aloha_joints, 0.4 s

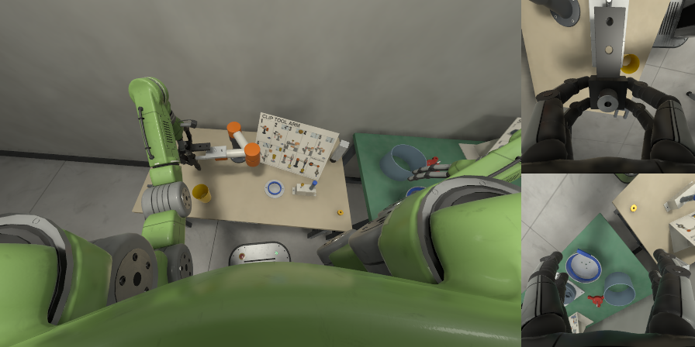R joints 67 -2 84 33 66 -155 -41, 265 -617 1119, 0 0 -100, 76 64 0, 126, tips 18 -74 147, 18 74 147, -18 74 147, -18 -74 147. L joints 9 3 63 52 105 165 96, 541 266 1086, 0 0 -100, -100 0 0, 45, tips 18 30 146, 18 -31 146, -18 -31 146, -18 31 146. Torso joints 842. Base. Camera 97 -7 1668, 45 -4 -89, -9 -100 0
[0.148, 0.056, 1.101, 0.908, 1.829, 2.877, 1.683, 0.36, 0.018, 0.030, 0.146, 0.018, -0.031, 0.146, -0.018, -0.031, 0.146, -0.018, 0.031, 0.146, 1.162, -0.034, 1.470, 0.580, 1.154, -2.703, -0.709, 1.00, 0.018, -0.074, 0.147, 0.018, 0.074, 0.147, -0.018, 0.074, 0.147, -0.018, -0.074, 0.147, 0.842, 0.000, 0.000, 0.000]

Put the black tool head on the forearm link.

[0.142, 0.046, 1.121, 0.901, 1.821, 2.883, 1.684, 0.24, 0.018, 0.005, 0.137, 0.018, 0.006, 0.131, -0.018, 0.006, 0.131, -0.018, -0.006, 0.132, 1.164, -0.035, 1.470, 0.581, 1.155, -2.703, -0.711, 1.00, 0.018, -0.074, 0.147, 0.018, 0.074, 0.147, -0.018, 0.074, 0.147, -0.018, -0.074, 0.147, 0.842, 0.000, 0.000, 0.000]
